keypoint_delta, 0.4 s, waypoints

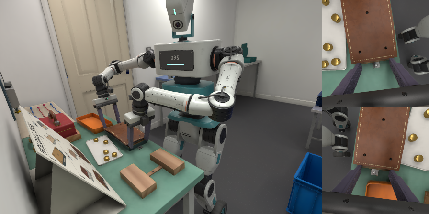R -313 426 917, 16 97 -18, -74 0 -67, 76. L -133 426 714, -16 97 19, 76 0 66, 76. Base. Camera 1281, -2 34 94, 100 7 0

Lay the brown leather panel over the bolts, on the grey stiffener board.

R500501501496500496503500502 L500501499505499504498500497 B500500500
